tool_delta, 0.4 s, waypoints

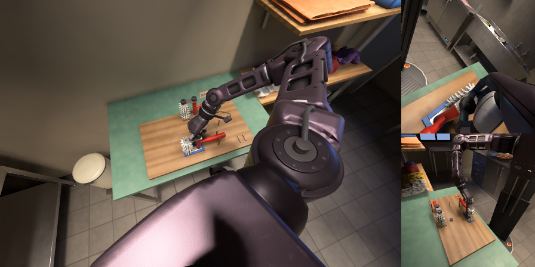R -12 565 289, 0 100 0, -79 0 -61, 12, tips 15 22 91, 14 56 91, 6 38 53, -9 35 47, -18 35 43. Base. Head -39 62. Camera 711, 0 88 47, 100 0 0

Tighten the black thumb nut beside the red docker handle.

R501500500500500538488t501519490i504481489m500500500r501498501l501499500 B500500501
